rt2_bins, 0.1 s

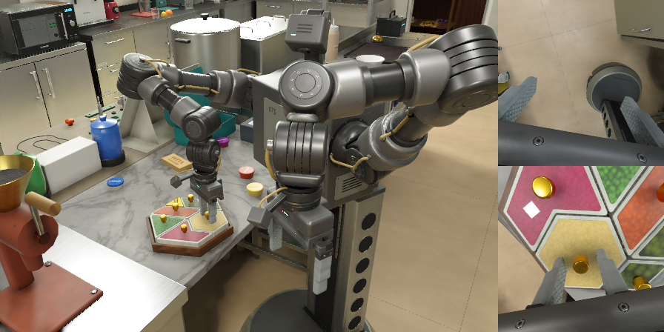R 341 -87 61, 1 0 -100, 8 -100 0, 40. L 420 441 313, 0 0 -100, 0 -100 0, 110. Base. Camera 752 869 789, -44 -76 -48, -86 51 -2

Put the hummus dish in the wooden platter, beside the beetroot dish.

0 128 128 133 128 128 128 163 128 128 128 128 128 128 0 128 128 128
